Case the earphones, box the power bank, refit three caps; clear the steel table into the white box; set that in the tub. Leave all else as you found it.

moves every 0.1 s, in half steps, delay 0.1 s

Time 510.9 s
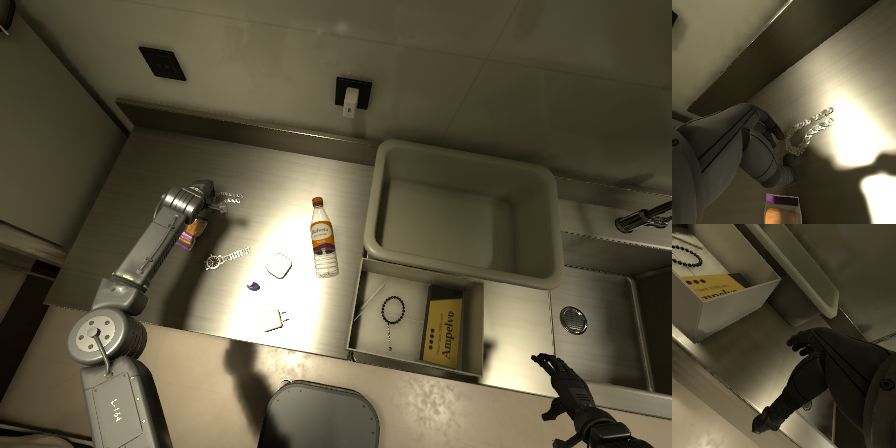C568 R620688233500600500508500600080t513482600i518596601m504596602r489596599l476594581e621628137 L424713351500600500513500401013t514479590i514443592m505464562r492466556l482467550e410655256

L501526498
hold
hold
hold
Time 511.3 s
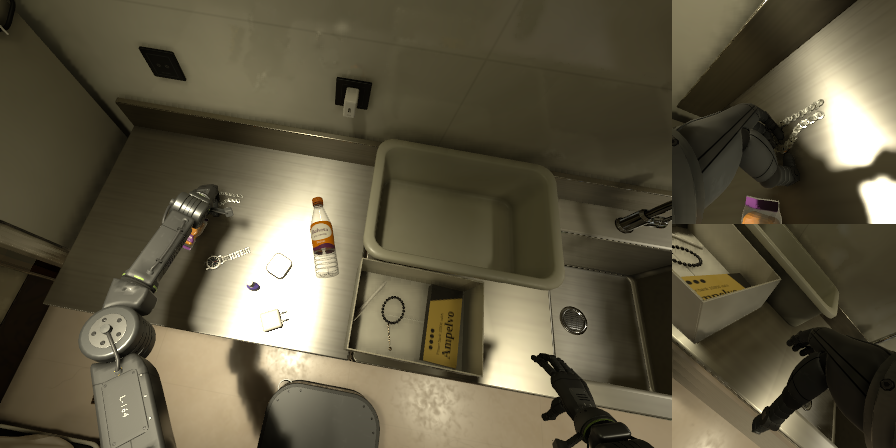C568 R620688233500600500508500600080t513482600i518596601m504596602r489596599l476594581e621628137 L424717351500600500514500401013t514479590i514443592m505464562r492466556l482467550e411656256

hold
Lt501495500i501505500
L499502497
hold
Li500505500
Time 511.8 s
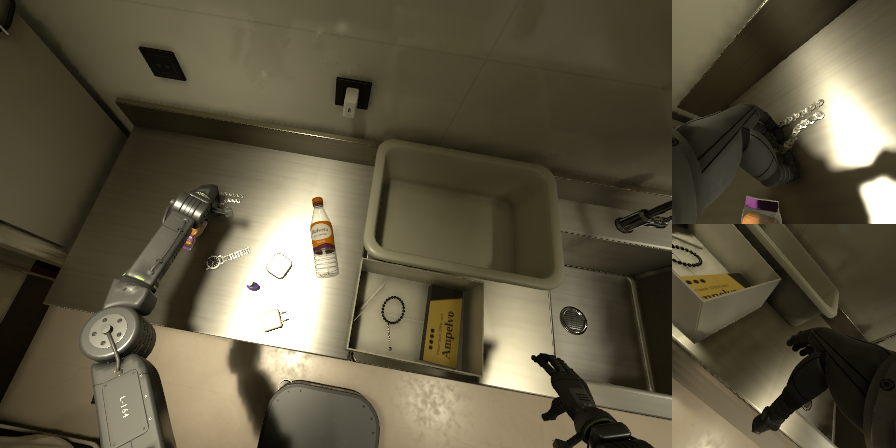C568 R620688233500600500508500600080t513482600i518596601m504596602r489596599l476594581e621628137 L424717351500600500514500401008t514476591i515445592m505464562r492466556l482467550e411657256

Lt500499500i500505500
Lt500498500
Lt500498500i501505500
Lt500497500i501505500
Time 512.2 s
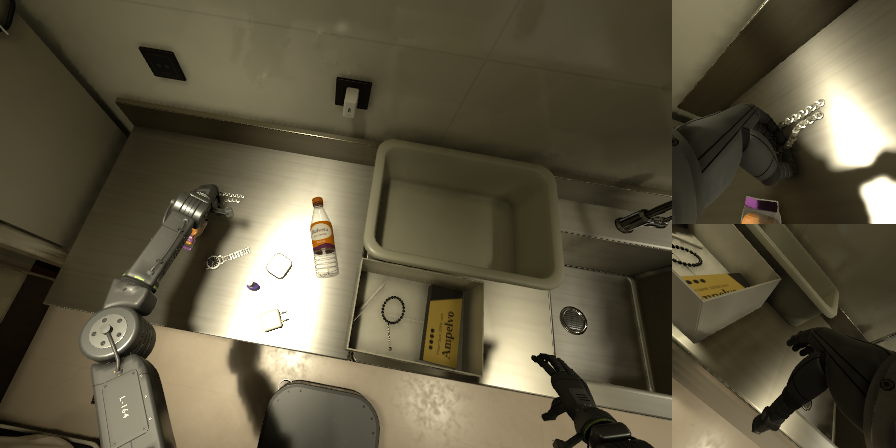C568 R620688233500600500508500600080t513482600i518596601m504596602r489596599l476594581e621628137 L425717351500600500514500401003t515473591i515451592m505464562r492466556l482467550e411657256

Lt500497500i501505500
Lt500499499i500501499
Lt501495496i501505496m500500498r500500498l500500498
Lt501490494i501509494m500500497
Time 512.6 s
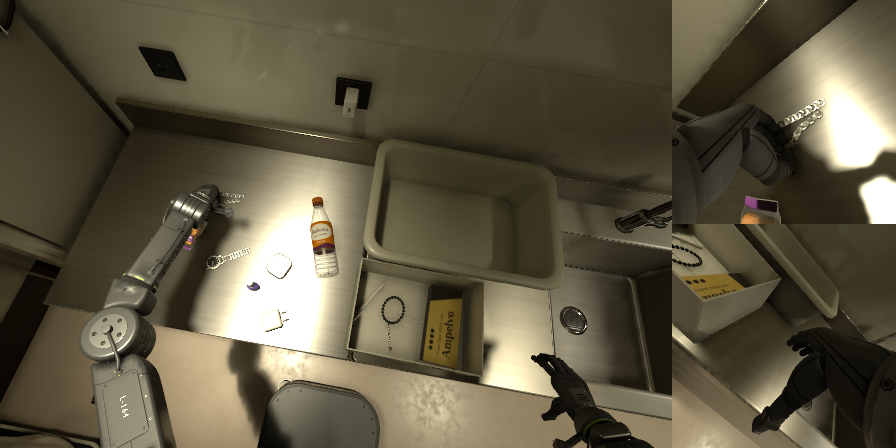C568 R620688233500600500508500600080t513482600i518596601m504596602r489596599l476594581e621628137 L425717351500600500514500401001t515472591i516453592m505464562r492466556l482467550e411657256

Lt502489494i502510494r500500497
Lt501489495m500500497l501500498
Lm500500497r500500498
Lt501490496i502511494r500500498l501500498
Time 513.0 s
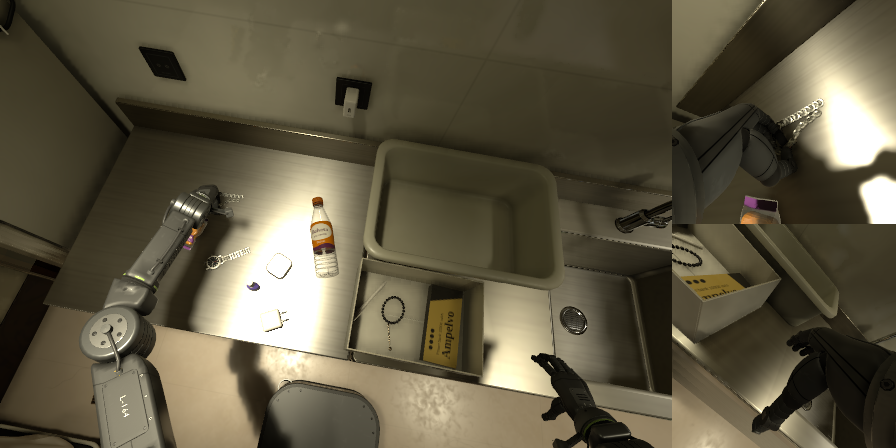C568 R620688233500600500508500600080t513482600i518596601m504596602r489596599l476594581e621628137 L425717351500600500514500401000t515470589i516454591m505464558r492467553l482467548e411657256

Lm500500497r500500498l500500498
hold
Lm500500498r500500498l500500498
hold
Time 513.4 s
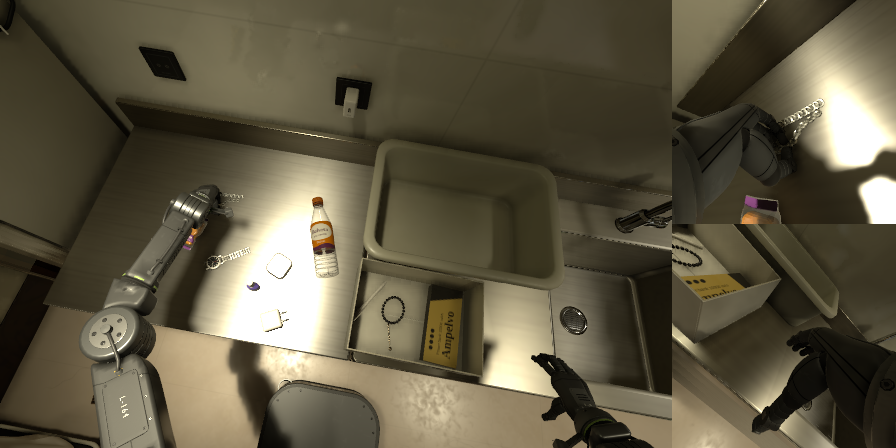C568 R620688233500600500508500600080t513482600i518596601m504596602r489596599l476594581e621628137 L424717351500600500514500401000t515470589i517454591m505464555r492467551l482467546e411657256

Lm500499498r500499498l500500498
L498496499
L498470499
L500436500
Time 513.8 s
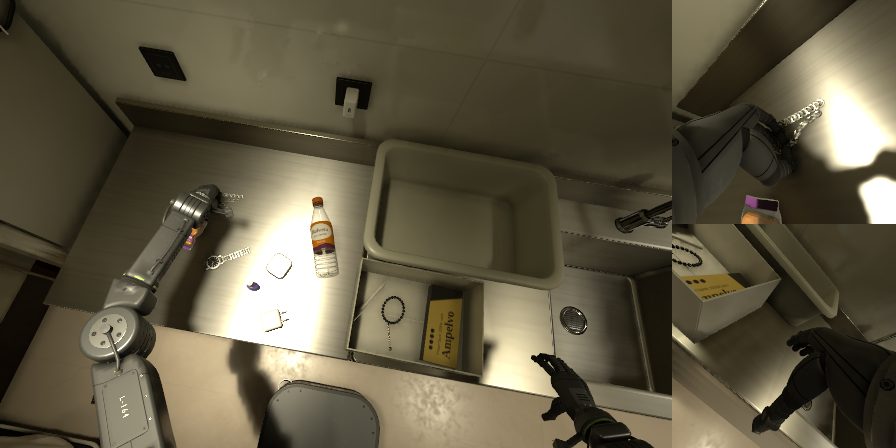C568 R620688233500600500508500600080t513482600i518596601m504596602r489596599l476594581e621628137 L424717351500600500514500401000t515470589i517454592m505463553r492466549l482467544e411657256

L501400498t500494498i500508495r500499499l500499499
L502376497t500498499i500505496e483444496
L506366494502502501500
L513364492500506500500r499499499l500499500
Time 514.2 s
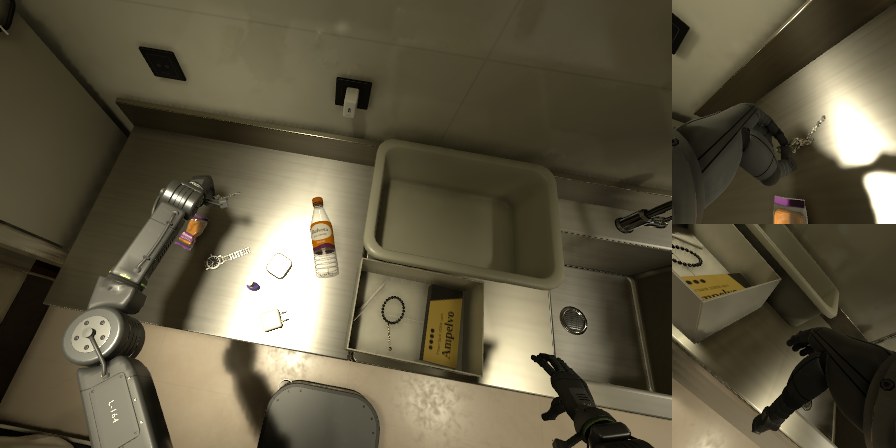C568 R620688233500600500508500600080t513482600i518596601m504596602r489596599l476594581e621628137 L425701351500600500514500401000t515470589i515454592m505463553r492465548l482466543e409651255

L528370483500508500500t500497499i501506496
L541376474500510500500
L559384465500512500500t500495498i501507495
L571392458500512500500t501494498i502508494
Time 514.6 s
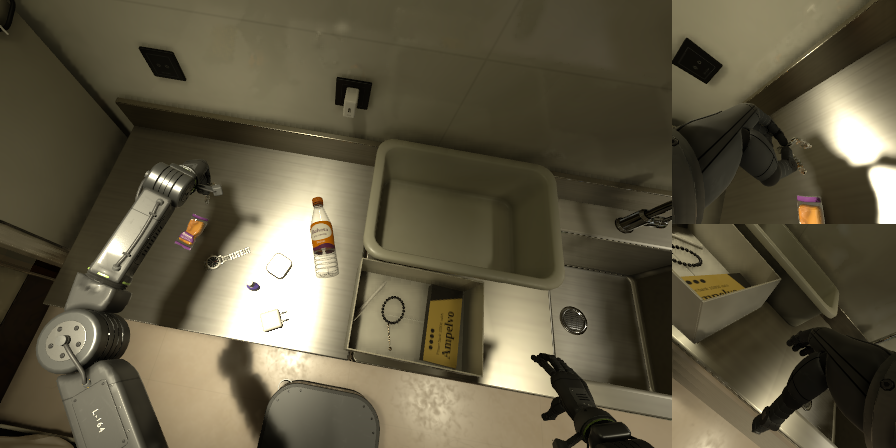C568 R620688233500600500508500600080t513482600i518596601m504596602r489596599l476594581e621628137 L431679348500600501509501400000t515470589i515454592m505463553r491464547l482465543e406641254

L583402454500512500500t500493498i502509494e504456501
L591410450498512499500t500492497i502510493e507460500
L597420447497514501500t501491496i502511491e513452502
L602426443498514499500e516442501
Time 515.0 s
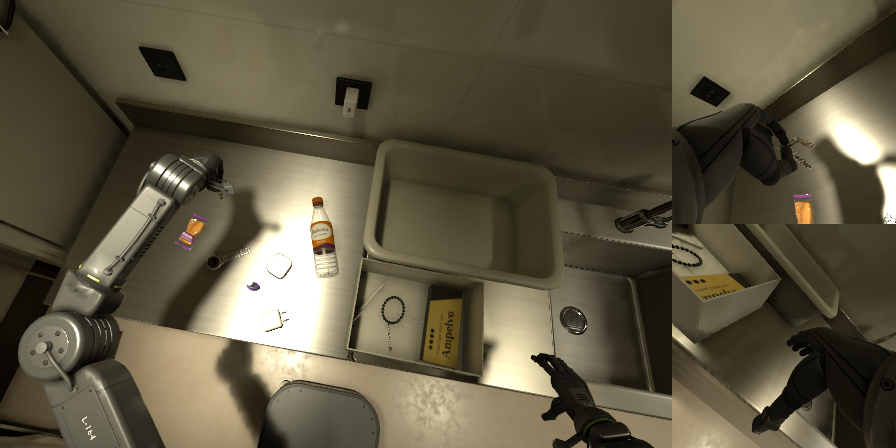C568 R620688233500600500508500600080t513482600i518596601m504596602r489596599l476594581e621628137 L445664341500600500502500400000t515470589i516454592m505463553r491464547l482465543e406634253

L606434441500512500500e521426497
L607440439500512500500e527420496
L610446439498512499500e535420497
L610450439498512499500e540426498
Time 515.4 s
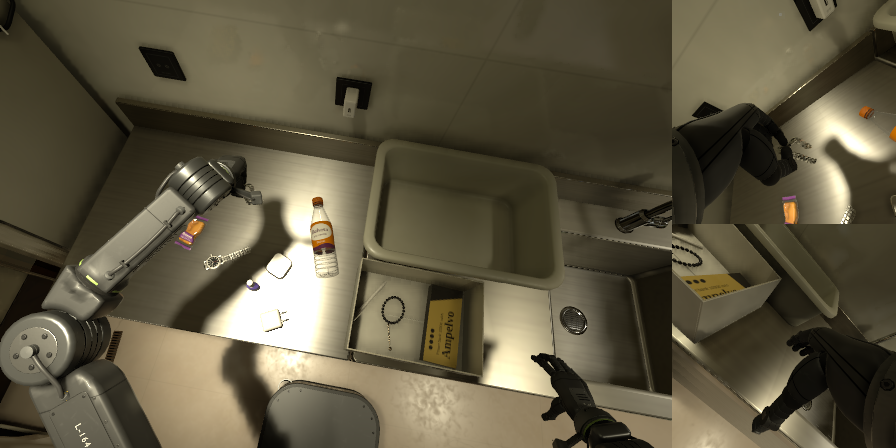C568 R620688233500600500508500600080t513482600i518596601m504596602r489596599l476594581e621628137 L462654332500600501495501400000t515470589i515454592m505463553r491464547l482465543e410622253

L613456438498512499500e547426498
L613460438498512499500e552432498
L614464436500512500500e556440499
L615468435500512500500e562440498
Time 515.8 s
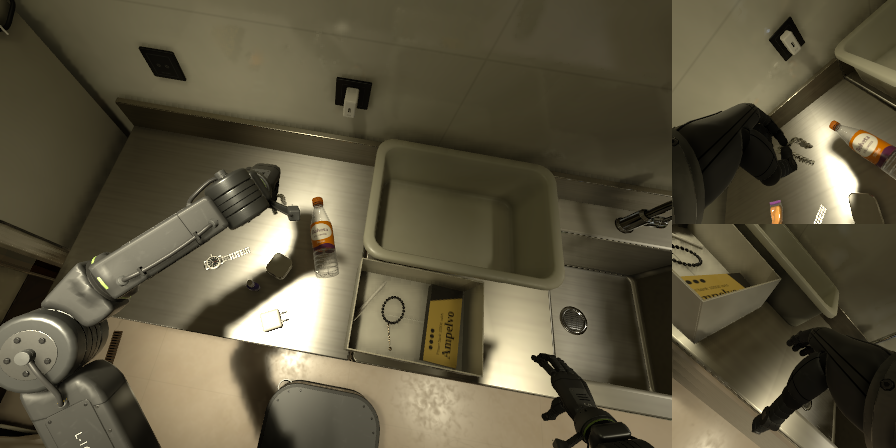C568 R620688233500600500508500600080t513482600i518596601m504596602r489596599l476594581e621628137 L479648323500600500489500401000t515470589i515454592m505463553r491464547l482465543e416613253

L615474435500512500500e566446498
L615478435498512499500e569454500
L615484435498512499500
L618488434498512499500t500492497i503512491e578464501
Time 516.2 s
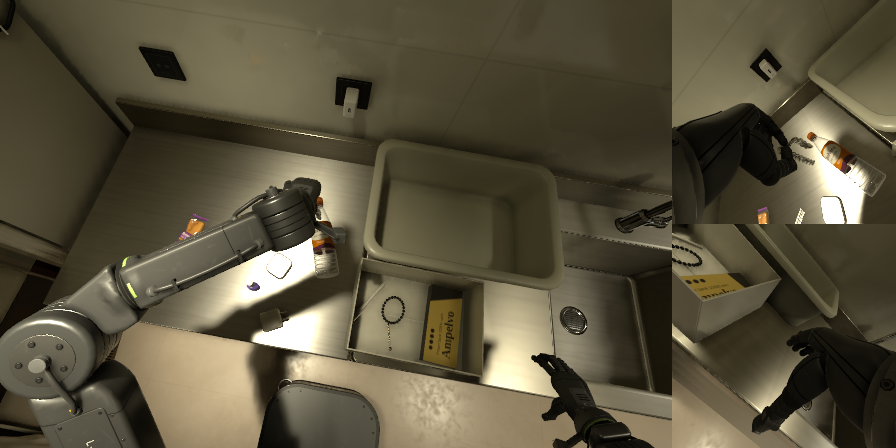C568 R620688233500600500508500600080t513482600i518596601m504596602r489596599l476594581e621628137 L500643312499600500482500402000t515470589i515454592m505463553r491464547l482465543e429603252

L618492434500512500500e584462496
L618498434500512500500e587466493
L618504434500512500500e587476495
L617510436499512497500e588488498
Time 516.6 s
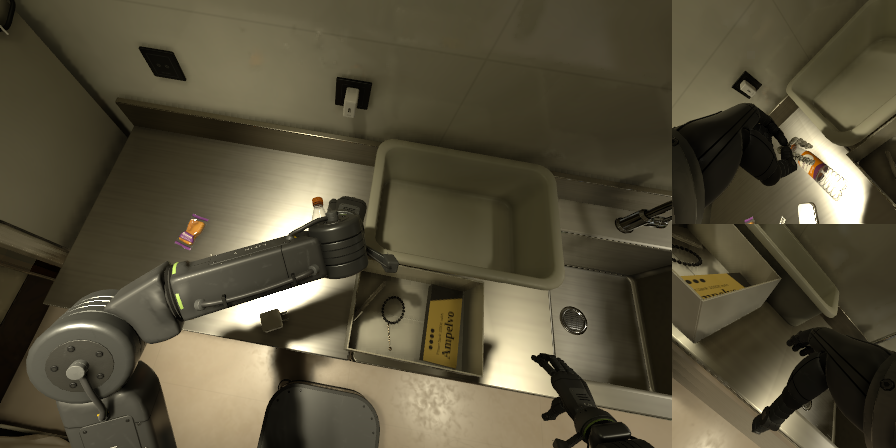C568 R620688233500600500508500600080t513482600i518596601m504596602r489596599l476594581e621628137 L520643302499600500475500403000t515470589i515454592m505463553r491464547l482465543e442597252

L615518435499514497500e588496501
L614526436501514498500e591502500
L611536437500512500500e594508500
L609548438500512500500t500494498i503511491
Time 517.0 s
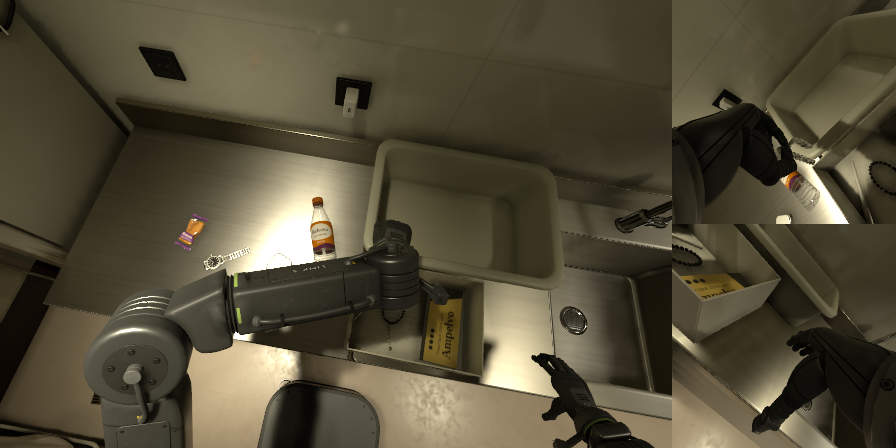C568 R620688233500600500508500600080t513482600i518596601m504596602r489596599l476594581e621628137 L536646293499600500469500405000t515470589i515454592m505463553r491464547l482465543e453597252

L604560442498512499500t500493498i503512491
L596574446499512497500t500494498i503511491e582550514
L584588453499512497500t500493498i503512490e571576528
L571602458501512498500t500492498e558602539
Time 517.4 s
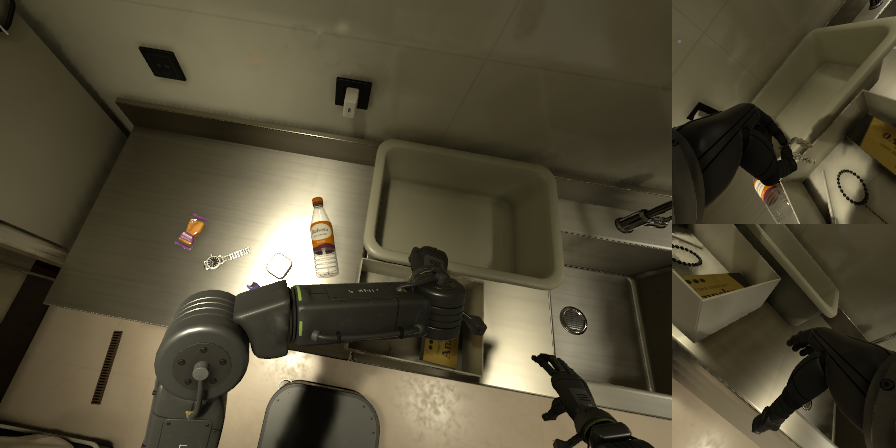C568 R620688233500600500508500600080t513482600i518596601m504596602r489596599l476594581e621628137 L553656285499600499463499407000t515470589i515454592m505463553r491464547l482465543e468601252

L553614468501512498500e543618543
L538622475501512498500t500494498i503511491e529632543
L523628484501510498500t500497500i502508494e519630537
L512630489t500498500i502506495e512632529
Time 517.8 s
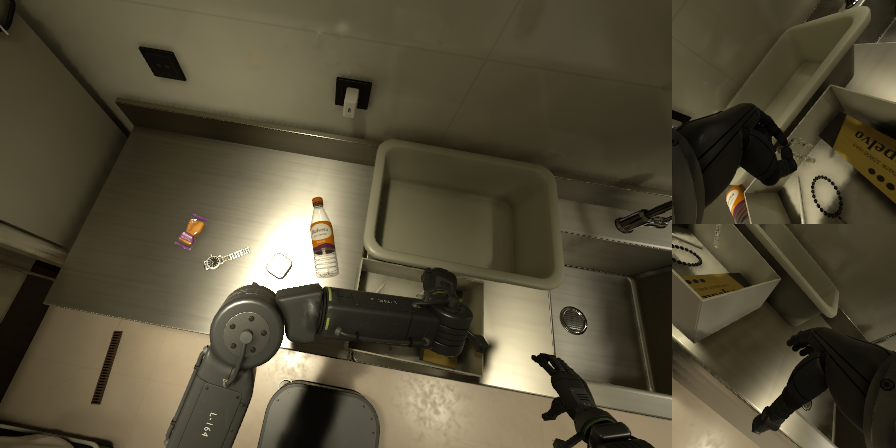C568 R620688233500600500508500600080t513482600i518596601m504596602r489596599l476594581e621628137 L563677280499600500456499410000t515470590i516454592m505463553r491464547l482465543e476623260

L503634492e506628521
L499634494i500506495e503626514
L498628496e505624503
L497618498e502618497
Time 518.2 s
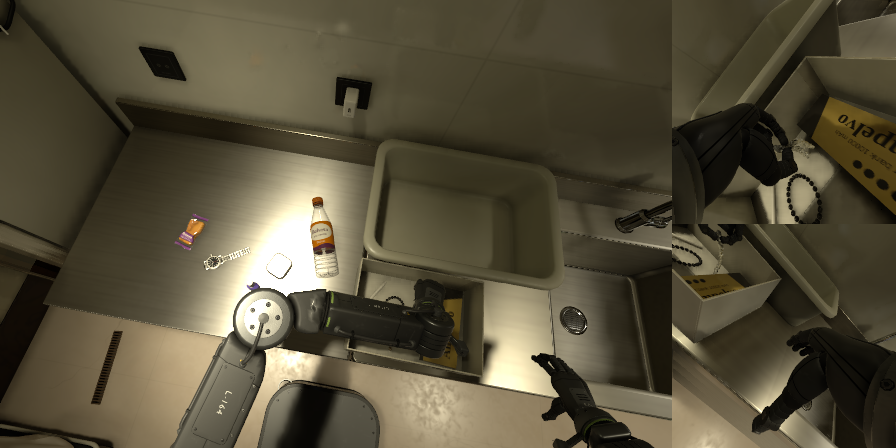C568 R620688233500600500508500600080t513482600i518596601m504596602r489596599l476594581e621628137 L564699279499600500455500411001t515472591i516454591m505463553r491464547l482465543e477643263

L497596498e500592493
L497570498
L497540498
hold
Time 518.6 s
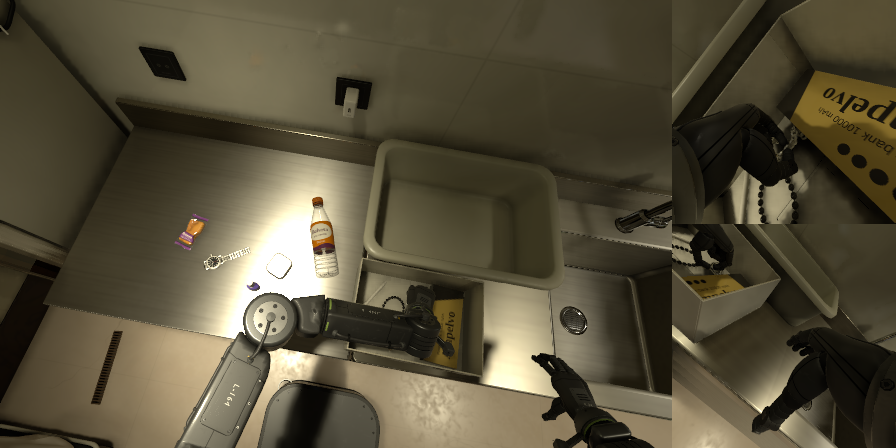C568 R620688233500600500508500600080t513482600i518596601m504596602r489596599l476594581e621628137 L563712279499600500455500411001t515473591i516454591m505463553r491464547l482465543e477655262

hold
Lt500494497i501505497
hold
hold
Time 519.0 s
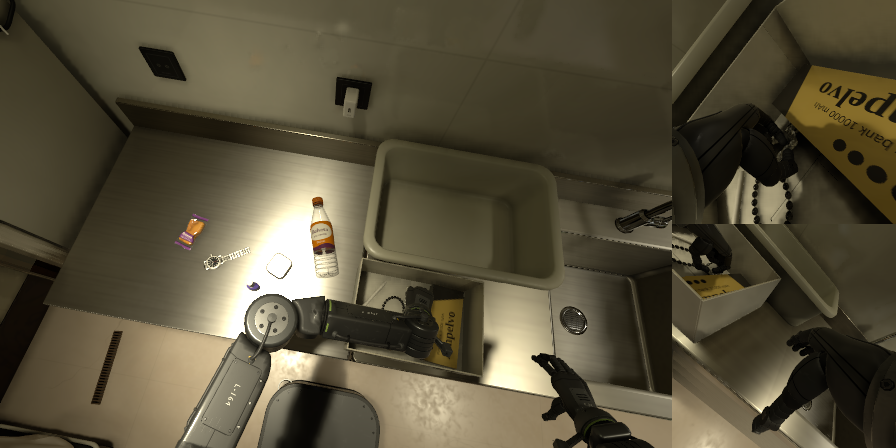C568 R620688233500600500508500600080t513482600i518596601m504596602r489596599l476594581e621628137 L563713279500600500455500411001t515472591i516454591m505463553r491464547l482465543e477656262

hold
hold
Lt500497499i501503499
Lt500499500i500501500
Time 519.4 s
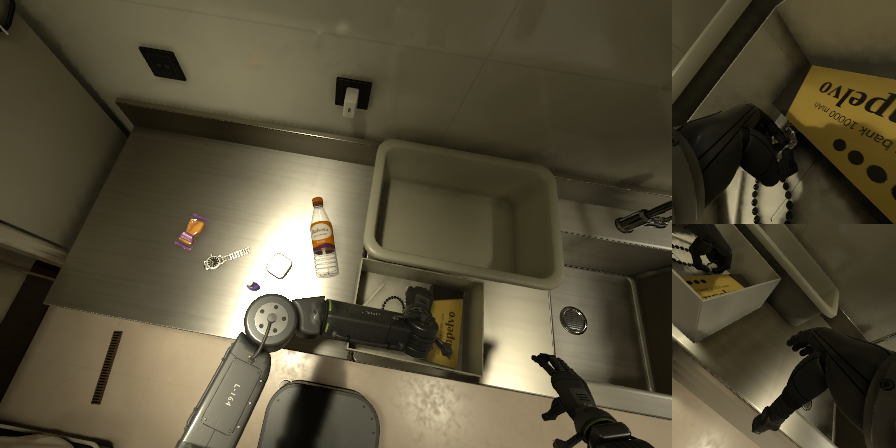C568 R620688233500600500508500600080t513482600i518596601m504596602r489596599l476594581e621628137 L563713279500600500455500411001t515472591i516454591m505463553r491464547l482465543e477656262

Lt500501500i500499500
Lt500502500i499498500
Lt500503500i500497500
Lt500503500i500497500
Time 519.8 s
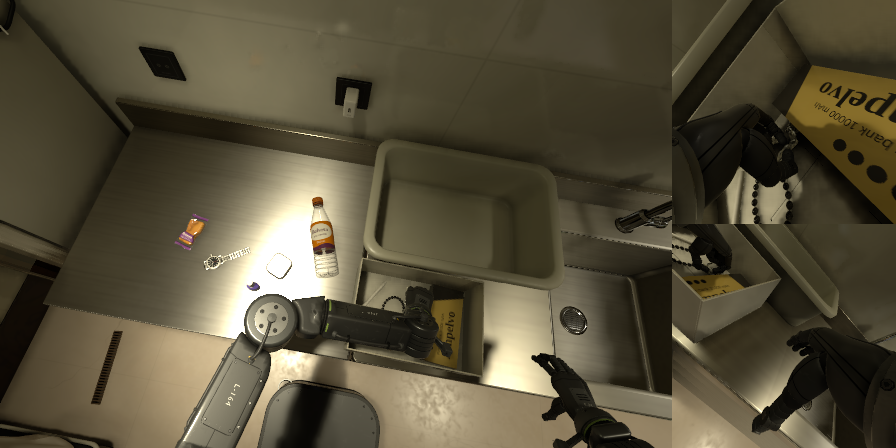C568 R620688233500600500508500600080t513482600i518596601m504596602r489596599l476594581e621628137 L563713279500600500455500411004t515474591i515452591m505463553r491464547l482465543e477656262

Lt500505500i499492500m500501504r500500503l500501503
Lt500503500m500500505r500501503
Lm500500506r500502506l501502505
Lm500500505l500500503
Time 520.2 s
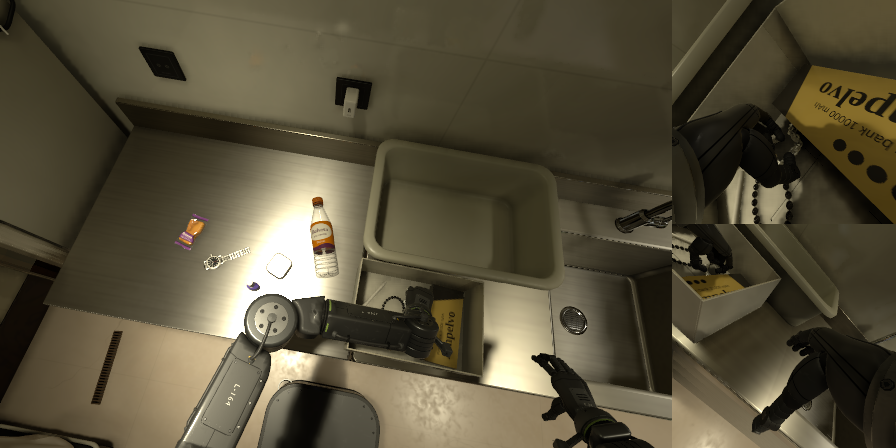C568 R620688233500600500508500600080t513482600i518596601m504596602r489596599l476594581e621628137 L563713279500600500455500411011t515478591i515445591m505463557r491465550l481466545e477656262

Li500499500m500500504r500500503
L498498499m500500503r500500502l500500501
hold
Lr500500502l501500501
L498484499l501500501
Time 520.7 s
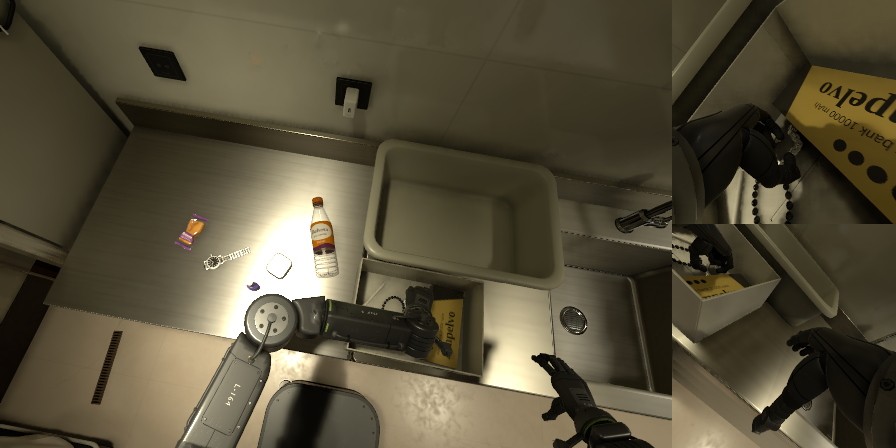C568 R620688233500600500508500600080t513482600i518596601m504596602r489596599l476594581e621628137 L563713279500600500455500411012t515478591i515444591m505463562r491466554l481467548e477656262

L498456499
L498420499
L497382501l500501501e494428508
L497358498e497398505
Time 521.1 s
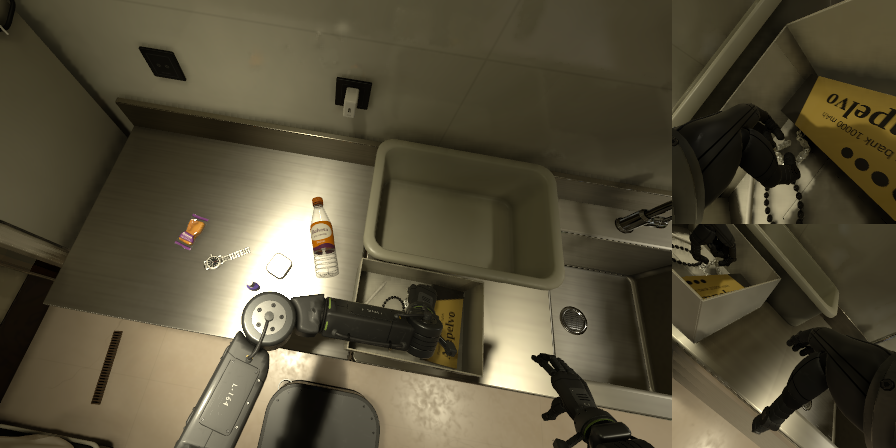C568 R620688233500600500508500600080t513482600i518596601m504596602r489596599l476594581e621628137 L564705279500600500455500411012t515478591i515444591m505463562r491466556l482467549e477653263

L497346498e497372498
L497354498e501380491
L497378498e500394486
L497412498e500422486
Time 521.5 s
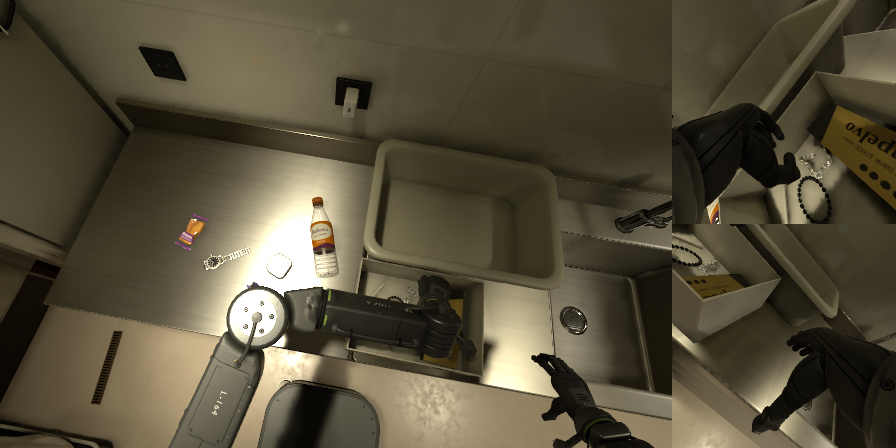C568 R620688233500600500508500600080t513482600i518596601m504596602r489596599l476594581e621628137 L563680279500600500455500411012t515478591i515444591m505463562r491466556l482467550e476632263

L497450498e502454489
L498476499e502478494
hold
hold
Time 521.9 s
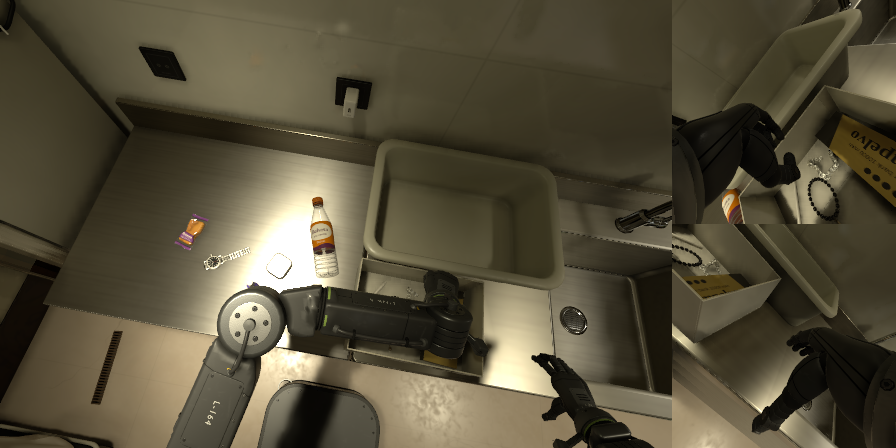C568 R620688233500600500508500600080t513482600i518596601m504596602r489596599l476594581e621628137 L563673279500600500455500411012t515478591i515444591m505463562r491466556l482467550e476626261

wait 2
Lt500501502i500497504m500500503
Lt500509509i500488511m499497517
Lt500522513i501476513m499484534
Lt499527510i503473508m500458538
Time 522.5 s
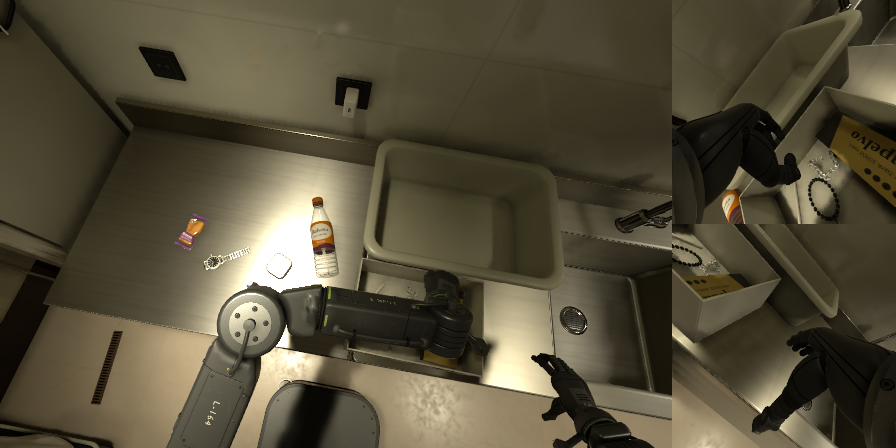C568 R620688233500600500508500600080t513482600i518596601m504596602r489596599l476594581e621628137 L563673279500600500455500411021t515483597i514436600m505463573r491466556l482467550e476625261

Lt499523504i505480502m501455526
Lt498513500i505491499m501466509
Lt499506499m501481500
hold
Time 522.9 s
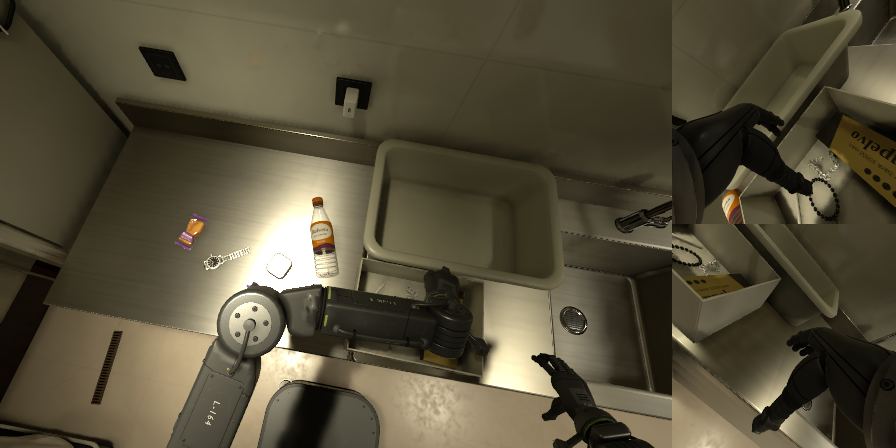C568 R620688233500600500508500600080t513482600i518596601m504596602r489596599l476594581e621628137 L563673279500600500455500411080t514508604i519411604m505419606r491466556l482467550e476625261

hold
L479480503500496500500t500498500i500502500m500503500e486482500
L455462506500490500500t500493501i500508500m500510500e469452496
L414460515500484500500t500491501i500511500m500513500e436418491
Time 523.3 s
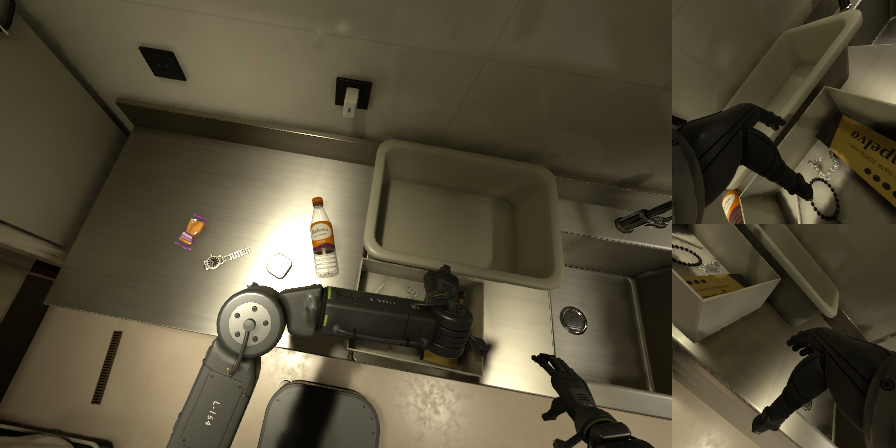C568 R620688233500600500508500600080t513482600i518596601m504596602r489596599l476594581e621628137 L562672280500600500456500410081t513509604i520415606m506413605r491466556l482467550e474623261

L377470522500478500500t500492500m500506500e411396482
L350488528498474499500t499494500i500502499m500505500e391406480
L339502530497470501500i500501500m500501500e380436485
L334514529497470501500t500493501i500504500m500505500r500500499e376470492
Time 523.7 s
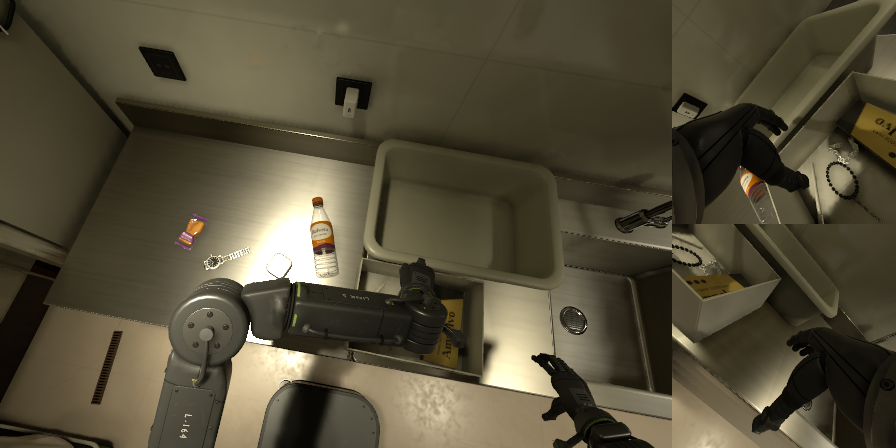C568 R620688233500600500508500600080t513482600i518596601m504596602r489596599l476594581e621628137 L544668283500600501467501406064t513499604i520424605m505423605r491466556l482467550e458608259

L334524529499470502500t500497500i500501500m500502500r501500500e374492495
L336530530499472502500m500501500e373504493
L336534530499472502500t500501500e376514488
L336536530499470502500e378520481
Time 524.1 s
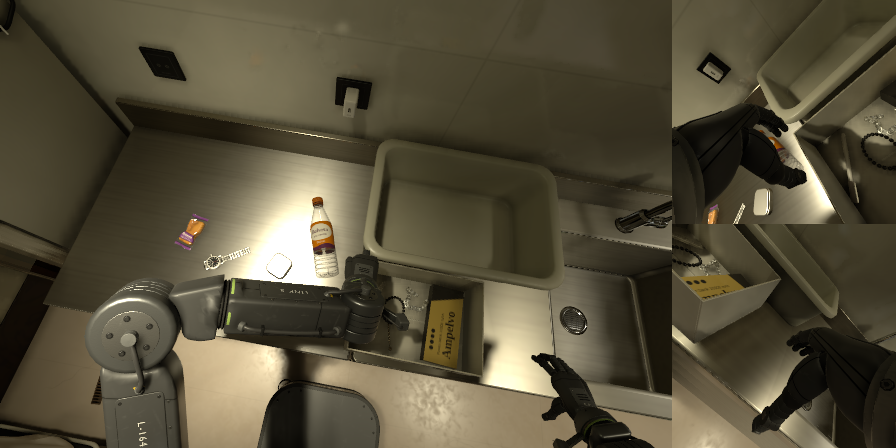C568 R620688233500600500508500600080t513482600i518596601m504596602r489596599l476594581e621628137 L518672288501600500482500402058t513496604i520425605m505425605r492466556l482468550e437608258

L337540529499470502500r499500500e380528475
L337542529499470502500e381534469
L338544527499472502500e387538464
L340546528501472503500e389542458
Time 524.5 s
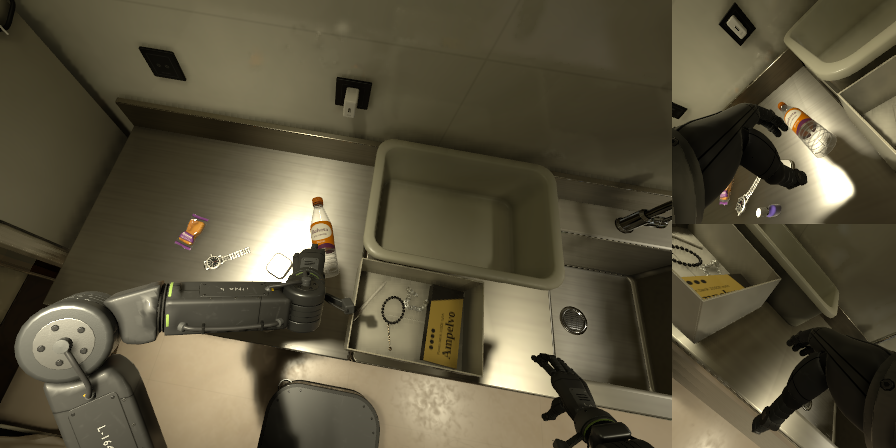C568 R620688233500600500508500600080t513482600i518596601m504596602r489596599l476594581e621628137 L492678293501600499499499400059t513497605i520425605m505425605r491466556l482468550e417613253

L340548528501472503500
L340550528500470500500
L340552528500470500500
L341554529500470500500
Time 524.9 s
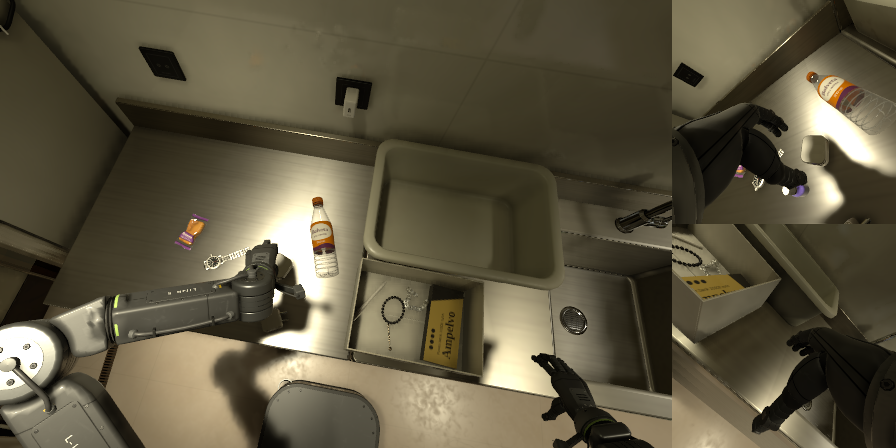C568 R620688233500600500508500600080t513482600i518596601m504596602r489596599l476594581e621628137 L467686298501600499514499401059t513497605i520425605m505425605r491466556l482468550e400621245

L343554528501472503500
L345556527501472503500
L353558527501472503500e444568446
L375554522501476503500e456560454
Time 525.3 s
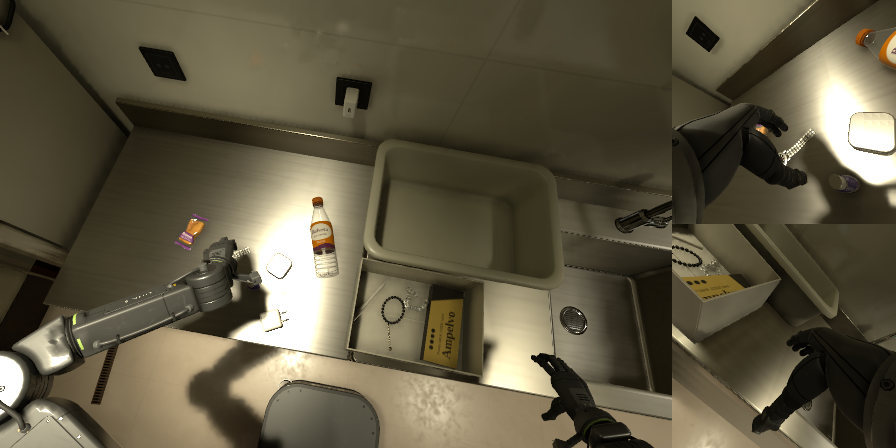C568 R620688233500600500508500600080t513482600i518596601m504596602r489596599l476594581e621628137 L442694303501600499530499405059t513497605i520425605m505425605r491466556l482468550e388632235

L401546516501480503500
L437530508
L469516503
hold
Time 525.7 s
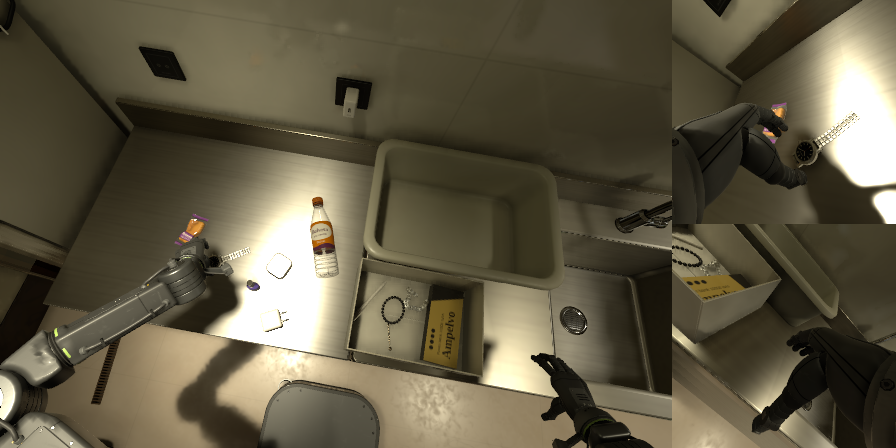C568 R620688233500600500508500600080t513482600i518596601m504596602r489596599l476594581e621628137 L427701306500600499539499408059t513497605i520425605m505425605r491466556l482468550e385637231

hold
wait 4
L501500498
hold
hold
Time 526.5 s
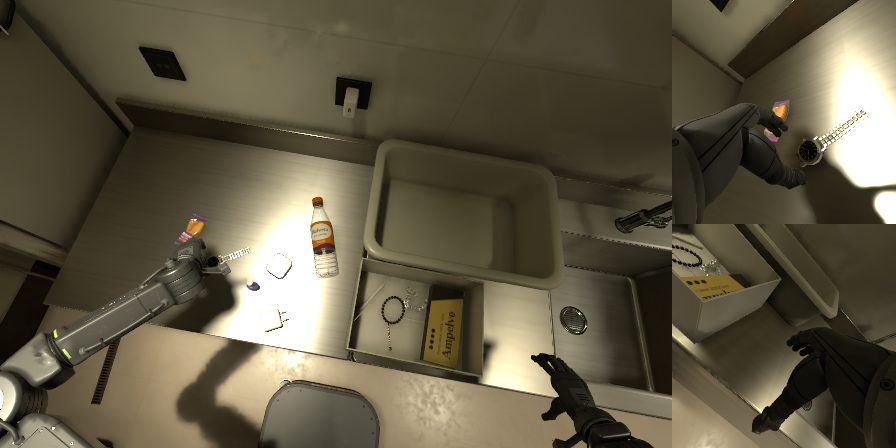C568 R620688233500600500508500600080t513482600i518596601m504596602r489596599l476594581e621628137 L426702306500600499540500408059t513497605i520425605m505425605r491466556l482468550e385637231

hold
L508520503501498498500
L514540507
L516558508501498498500e516520527
L511560505
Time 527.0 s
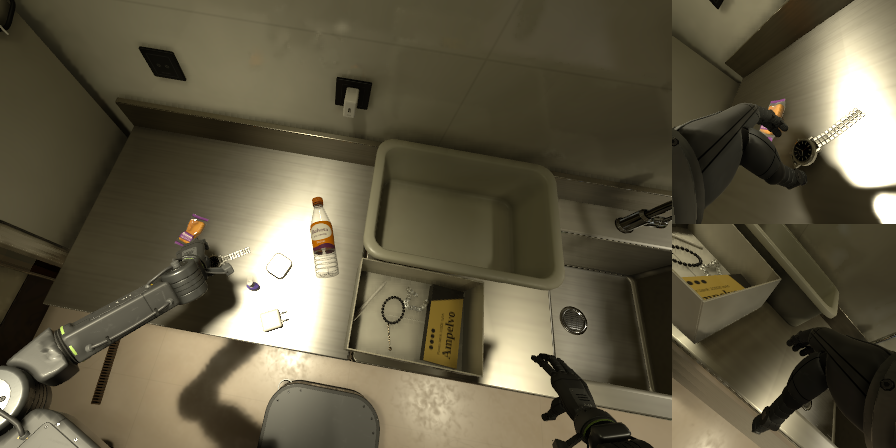C568 R620688233500600500508500600080t513482600i518596601m504596602r489596599l476594581e621628137 L428707307500600500540500409059t513497605i520425605m505425605r491466556l482468550e387639234

L504544501
L501524498
hold
hold
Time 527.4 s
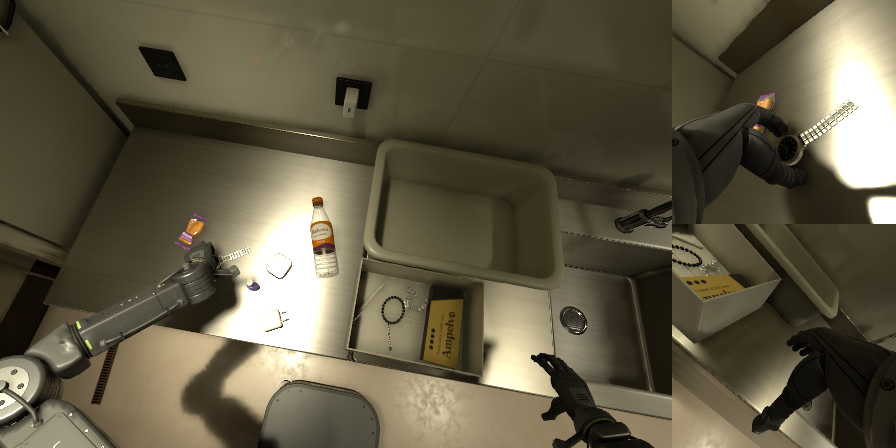C568 R620688233500600500508500600080t513482600i518596601m504596602r489596599l476594581e621628137 L429713307500600500541500409059t513497605i520425605m505425605r491466556l482468550e388641235

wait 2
Lt500496500i500506500m500505500
hold
Lt500496500i500506500m500505500
Lt500496500i500505500m500505500
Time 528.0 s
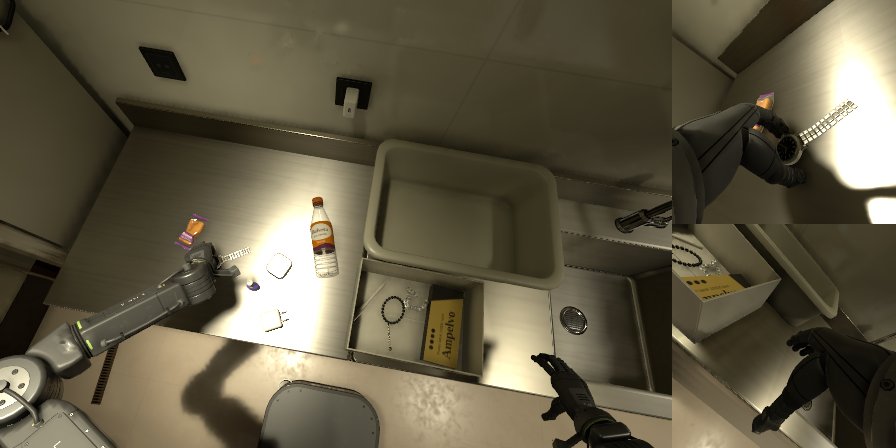C568 R620688233500600500508500600080t513482600i518596601m504596602r489596599l476594581e621628137 L429713307500600500541500409051t513494605i520430605m505429605r491466556l482468550e388641235

Lt500496500i500505500m500505500
Lt500496500i500505500m500505500
Lt500496500i500505500m500505500
Lt500496500i500505500m500505500
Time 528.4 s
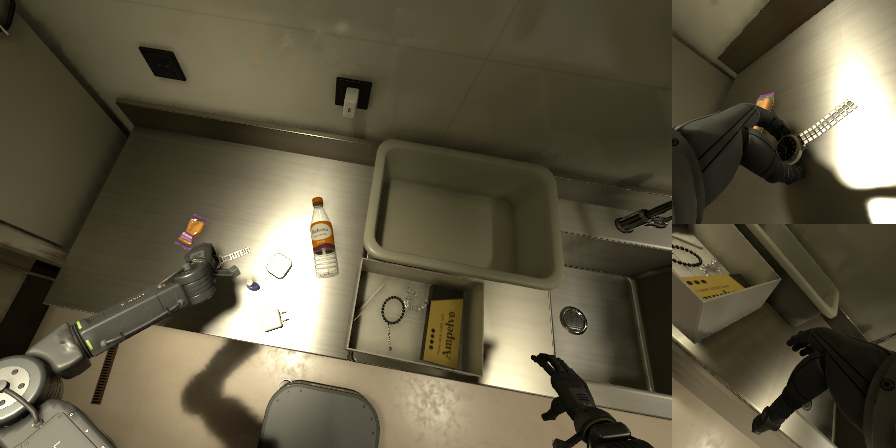C568 R620688233500600500508500600080t513482600i518596601m504596602r489596599l476594581e621628137 L429713307500600500541500409041t513489605i520436605m505435605r491466556l482468550e388641235

Lt500496500i500505500m500505500
Lt500496500i500505500m500505500
Lt500499500i499500500m500501500
Lt500493499i500502499m500502499r500500499l500500499
